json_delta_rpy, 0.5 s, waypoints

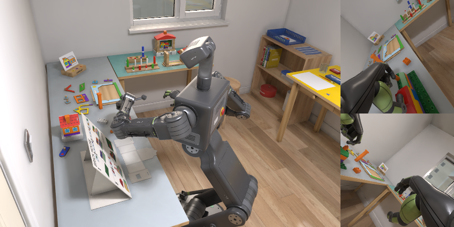R 377 -382 111, 64 -30 -71, 73 -6 68, 55, tips 15 12 124, 24 81 125, 6 81 125, -10 40 66, -22 39 60. L 559 -140 89, 10 -7 -99, -79 60 -12, 26, tips 17 -18 106, 16 -75 108, 7 -44 74, -10 -40 66, -22 -39 59. Base. Camera -340 1080 1109, 36 -75 -56, -89 -45 3

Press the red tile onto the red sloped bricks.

{"right": {"position": {"x": 1.2, "y": -0.4, "z": -0.9}, "rotation": {"roll": 0.1, "pitch": 0.1, "yaw": 0.0}, "thumb": {"thumb_x": 0.1, "thumb_y": 0.1, "thumb_z": 0.0}, "index": {"index_x": 0.0, "index_y": 0.1, "index_z": 0.0}, "ring": {"ring_x": -0.1, "ring_y": 0.0, "ring_z": -0.7}, "little": {"little_x": 0.2, "little_y": 0.0, "little_z": 0.0}}, "left": {"position": {"x": 1.1, "y": 1.1, "z": -2.9}, "rotation": {"roll": 0.0, "pitch": -0.2, "yaw": 0.1}, "grip": 0.29, "thumb": {"thumb_x": -2.6, "thumb_y": 0.8, "thumb_z": 1.0}, "index": {"index_x": 0.0, "index_y": -1.0, "index_z": 0.0}, "middle": {"middle_x": 0.0, "middle_y": -0.1, "middle_z": -0.4}, "ring": {"ring_x": 0.0, "ring_y": 0.0, "ring_z": -0.3}, "little": {"little_x": 0.2, "little_y": 0.0, "little_z": 0.1}}, "base": {"forward": 0.1, "left": -0.3, "turn_left": 0.0}}
